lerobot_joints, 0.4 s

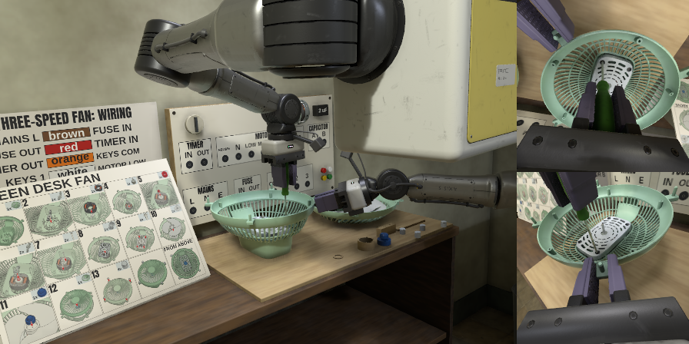R joints -11 37 -24 123 -143 20 -10, 405 -156 133, 74 62 -26, 65 -76 0, 16. L joints 92 1 -112 90 92 -67 -91, 457 -86 195, 0 0 -100, -1 100 0, 21. Torso joints 431. Base. Camera -314 591 431, 77 -60 -20, -62 -78 -6
{"right_j1.pos": -11.3, "right_j2.pos": 36.9, "right_j3.pos": -24.1, "right_j4.pos": 123.0, "right_j5.pos": -143.4, "right_j6.pos": 19.9, "right_j7.pos": -9.5, "right_grip.pos": 17, "left_j1.pos": 92.2, "left_j2.pos": 1.4, "left_j3.pos": -112.5, "left_j4.pos": 90.2, "left_j5.pos": 92.3, "left_j6.pos": -67.5, "left_j7.pos": -91.4, "left_grip.pos": 22, "t1.pos": 430.8, "forward.pos": 0.0, "left.pos": 0.0, "turn_left.pos": 0.0}

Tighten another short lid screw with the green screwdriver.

{"right_j1.pos": -11.2, "right_j2.pos": 36.9, "right_j3.pos": -24.3, "right_j4.pos": 122.6, "right_j5.pos": -143.2, "right_j6.pos": 19.6, "right_j7.pos": -9.8, "right_grip.pos": 9, "left_j1.pos": 92.7, "left_j2.pos": 0.9, "left_j3.pos": -113.4, "left_j4.pos": 89.9, "left_j5.pos": 92.9, "left_j6.pos": -66.6, "left_j7.pos": -36.3, "left_grip.pos": 14, "t1.pos": 432.6, "forward.pos": 0.0, "left.pos": 0.0, "turn_left.pos": 0.0}
